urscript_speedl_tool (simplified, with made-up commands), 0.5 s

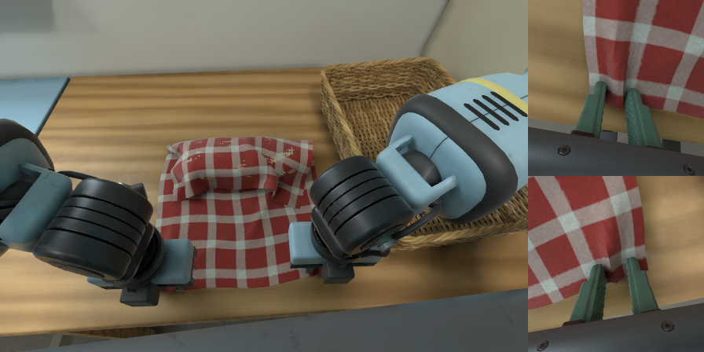R 89 426 117, 1 100 1, 100 -1 3, 23. L -145 426 91, 0 100 0, 100 0 4, 22. Base. Camera 440, 0 83 56, 100 0 0

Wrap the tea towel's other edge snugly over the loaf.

right: speedl(in_tool([-0.001, -0.021, -0.002, 0.00, 0.00, 0.00]), a=5)
right: rq_move(240)
left: speedl(in_tool([0.001, 0.022, 0.000, 0.00, 0.00, 0.00]), a=5)
left: rq_move(241)
set_base([0.000, 0.000, 0.000])
